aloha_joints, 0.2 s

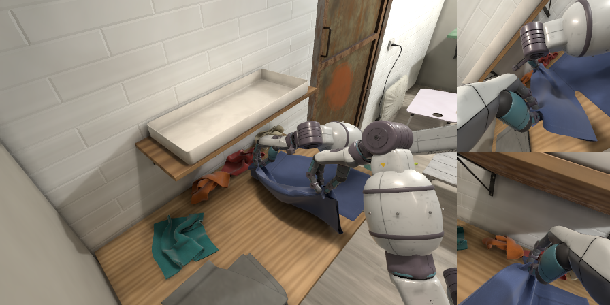R joints 78 31 -32 95 8 -82 64, 936 -270 143, 36 6 -93, 79 -55 27, 0, tips 24 53 151, 34 69 155, 5 67 153. L joints 90 15 -44 113 35 -107 21, 712 -53 244, 13 19 -97, -82 57 0, 0, tips 23 -51 151, 32 -71 155, 7 -68 153. Torso joints 374. Base. Camera 825 540 844, 23 -76 -61, -97 -20 -11
[1.577, 0.254, -0.771, 1.977, 0.614, -1.873, 0.358, 0.00, 0.023, -0.051, 0.151, 0.032, -0.071, 0.155, 0.007, -0.068, 0.153, 1.354, 0.536, -0.559, 1.653, 0.147, -1.425, 1.117, 0.00, 0.024, 0.053, 0.151, 0.034, 0.069, 0.155, 0.005, 0.067, 0.153, 0.374, 0.000, 0.000, 0.000]

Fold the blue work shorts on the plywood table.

[1.670, 0.262, -0.878, 1.992, 0.670, -1.865, 0.468, 0.00, 0.025, -0.078, 0.139, 0.029, -0.049, 0.145, 0.007, -0.059, 0.149, 1.325, 0.575, -0.529, 1.700, 0.173, -1.406, 1.119, 0.00, 0.025, 0.077, 0.139, 0.029, 0.048, 0.145, 0.007, 0.060, 0.149, 0.372, 0.000, 0.000, 0.000]
